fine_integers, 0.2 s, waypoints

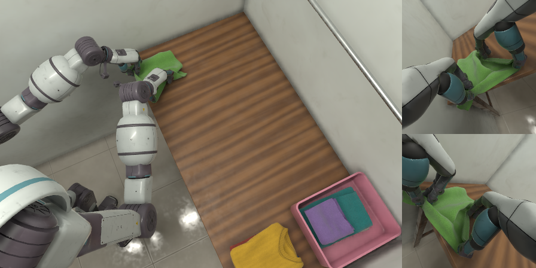R 644 -43 28, 13 0 -99, 99 -4 13, 86, tips 23 -2 151, 30 104 155, 6 105 154. L 653 102 29, 3 -2 -100, -89 46 -3, 0, tips 22 -46 154, 32 -65 156, 6 -63 154. Base. Camera 208 -502 1148, 28 17 -94, 50 -87 0
64374,-4311,2754,21979,21055,1402,8646,2252,-223,15135,2999,10423,15479,555,10504,15450,65279,10248,2896,-16230,26717,-431,0,2197,-4576,15376,3189,-6469,15561,622,-6299,15446,0,0,0

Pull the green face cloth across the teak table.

64770,-4429,2552,21995,21076,1274,5062,2253,2677,15335,2999,8623,15280,555,9404,15350,65344,10289,2935,-16219,26714,-426,0,2553,-7993,13904,2802,-4074,14480,634,-5337,14879,-4,-9,-2
